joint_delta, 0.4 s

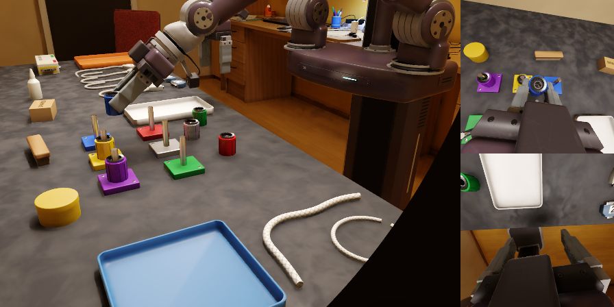R joints 1 1 33 102 0 44 -1, 395 -198 104, 0 0 -100, 0 -100 0, 94. L joints -16 51 16 51 -2 13 3, 741 -5 110, 73 -20 -66, -26 -97 1, 34. Torso joints 607. Camera 980 721 328, -52 -75 -41, -82 57 0

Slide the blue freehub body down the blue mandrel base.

R500500500500501500499500 L456674386324512613488466
